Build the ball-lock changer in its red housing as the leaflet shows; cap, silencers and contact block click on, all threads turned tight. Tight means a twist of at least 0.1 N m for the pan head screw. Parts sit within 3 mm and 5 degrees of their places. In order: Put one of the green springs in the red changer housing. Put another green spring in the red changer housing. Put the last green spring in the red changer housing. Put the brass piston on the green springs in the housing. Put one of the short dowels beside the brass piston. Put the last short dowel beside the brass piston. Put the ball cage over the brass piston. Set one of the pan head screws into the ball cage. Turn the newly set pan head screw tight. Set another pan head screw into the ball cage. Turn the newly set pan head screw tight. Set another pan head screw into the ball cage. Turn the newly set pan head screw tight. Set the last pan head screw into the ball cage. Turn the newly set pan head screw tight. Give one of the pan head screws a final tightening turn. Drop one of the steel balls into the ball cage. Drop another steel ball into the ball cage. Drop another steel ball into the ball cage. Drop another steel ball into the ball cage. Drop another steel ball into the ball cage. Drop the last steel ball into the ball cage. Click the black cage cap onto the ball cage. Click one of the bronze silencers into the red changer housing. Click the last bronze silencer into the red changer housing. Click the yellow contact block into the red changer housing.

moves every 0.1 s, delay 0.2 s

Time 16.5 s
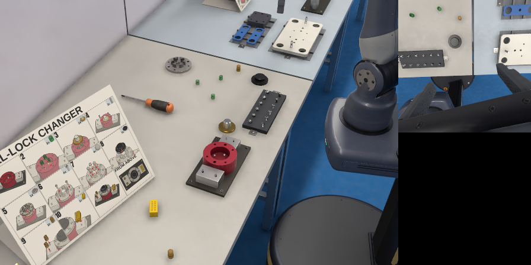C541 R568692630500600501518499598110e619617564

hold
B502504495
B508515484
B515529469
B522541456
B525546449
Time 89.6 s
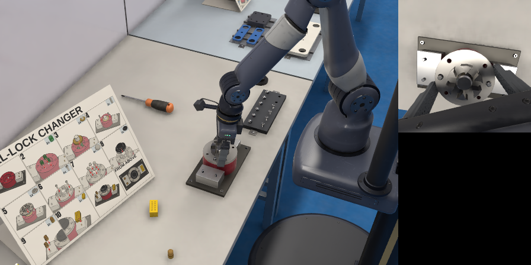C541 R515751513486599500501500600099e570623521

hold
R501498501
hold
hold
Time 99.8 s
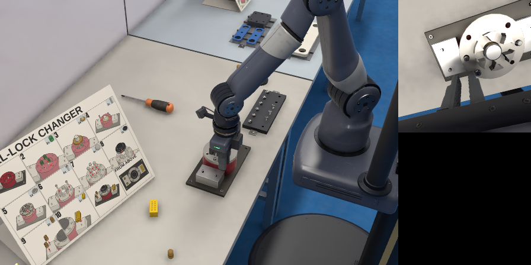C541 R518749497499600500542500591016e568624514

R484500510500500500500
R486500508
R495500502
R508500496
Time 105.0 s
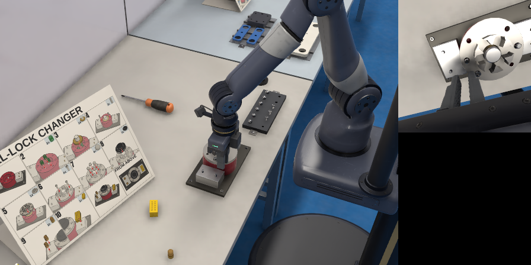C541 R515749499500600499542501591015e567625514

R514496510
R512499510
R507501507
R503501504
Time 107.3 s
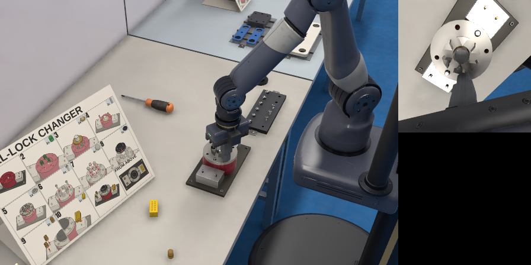C541 R519748504499600500591501542000e569623517

R500516501500511499500
hold
hold
R500501501
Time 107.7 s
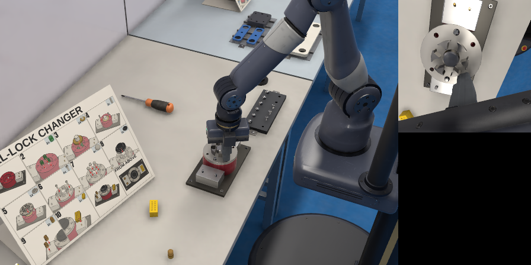C541 R519748504499600500600501510000e569623516

R501488503500500500524
R508480514
R517480526500499500500
R500499501500500500500
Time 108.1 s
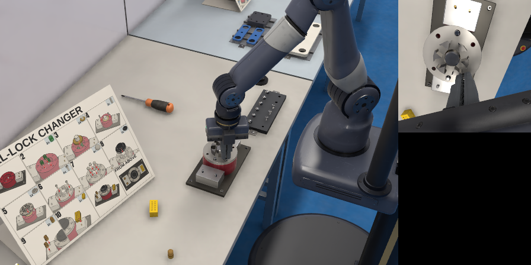C541 R519745504500600500600500510008e571623517

hold
R501499500500500500485
hold
hold
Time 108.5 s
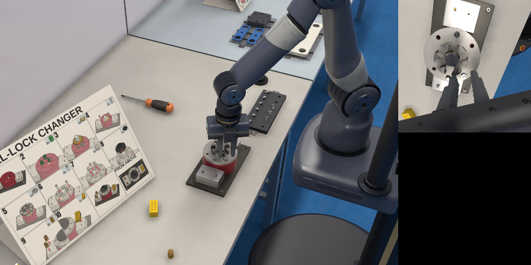C541 R519745504500600500600500510024e572622518

R500500501
R500499501500500500516
R501497501
R503493503
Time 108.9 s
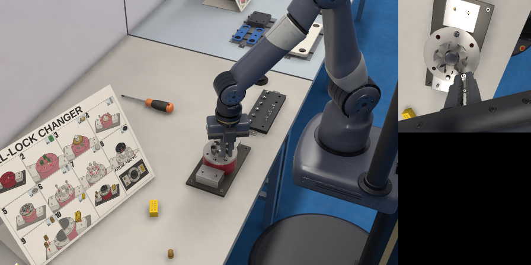C541 R519745504500600500600500510008e572622518

R509489514
R516487526500499500500
R519493531500492500500
R520501532500486500500
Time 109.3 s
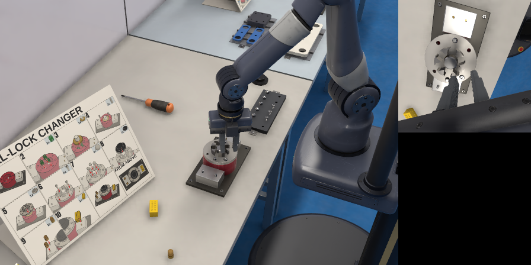C541 R522742508500600500600500510024e575621519

R522506536500485500500
R525508541500486500500
R526509542500487500500
R526509543500488500500
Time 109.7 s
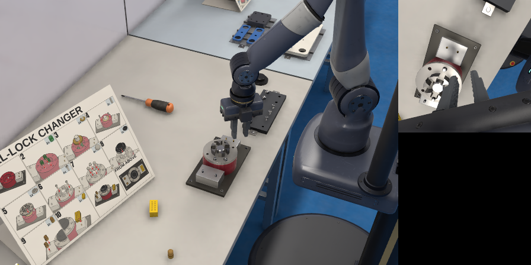C541 R531742523500600500596500528024e583618525

R526509543501488500500
R526509543501487500500
R526510541501486500500
R524510539501486500500
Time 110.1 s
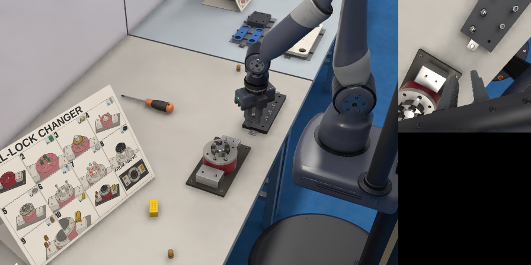C541 R542746542499600500589500546024e587617530

R521511536501487500500
R519513532501490500500
R514515523
R509514515
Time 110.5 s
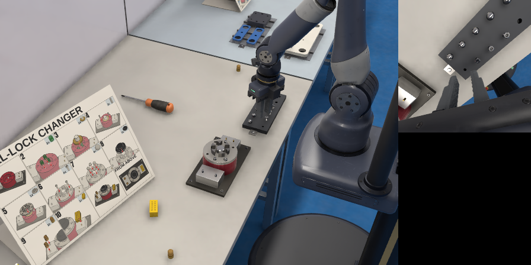C541 R552751558499600500578501563024e587617537

R504509508500500500500
hold
hold
hold
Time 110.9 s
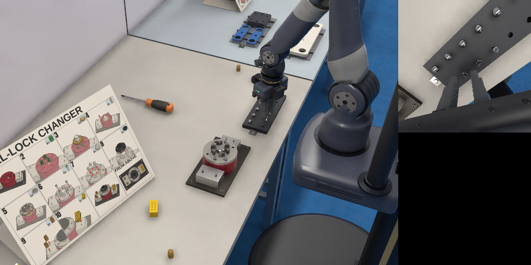C541 R555756564499600500576501564024e583620544

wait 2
R500500499
hold
R500500500
hold
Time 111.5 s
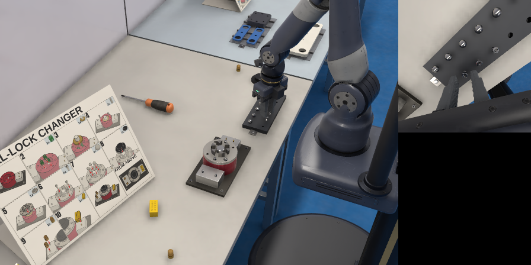C541 R555756564499600500576501564024e583620544

hold
R501508500
R501515500500500499476
R500511500
R500503500
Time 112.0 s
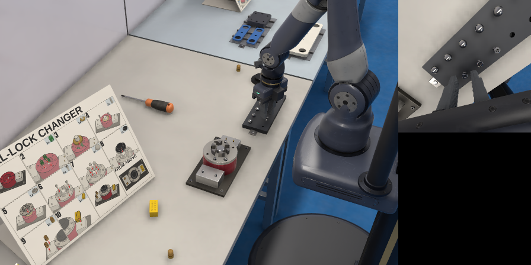C541 R555758563499600500577500564023e581620545

R501500500
hold
hold
R500486500
R499472499
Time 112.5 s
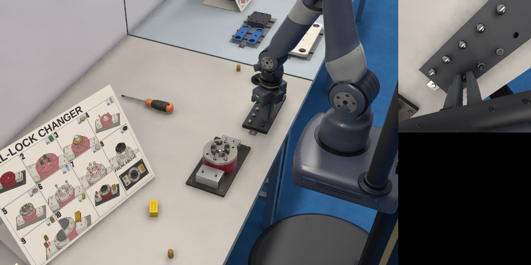C541 R555760563500600500577500564009e578622547

R491468490
R480472481
R471478474500501500500
R466484469500503500500
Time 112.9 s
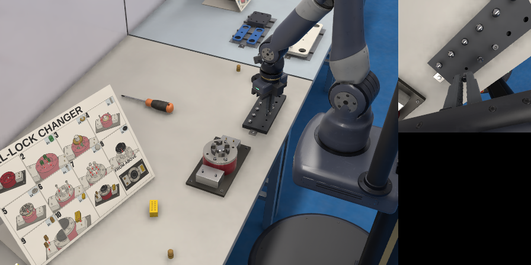C541 R554751562500600501577500564009e587618539

R464489466
R463490465499502501500
R463491466499503501500
R463491466
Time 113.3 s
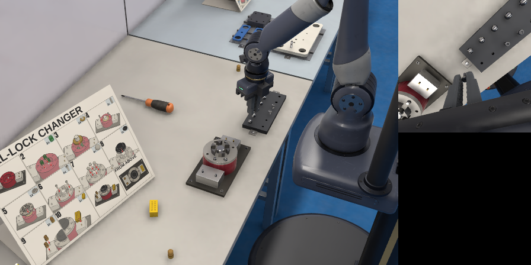C541 R540743549500600502578499562009e588617533

R463492466499503500500
R463494466499503501500
R466501469499502501500
R472508474
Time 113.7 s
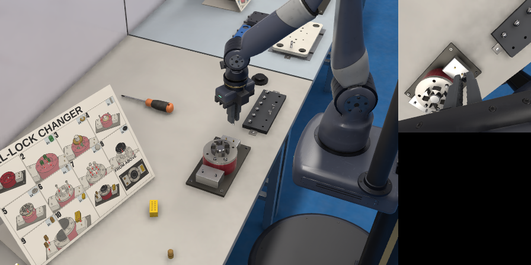C541 R523739534500600501581500559009e581618529

R484514485
R495515496
R501509501
hold
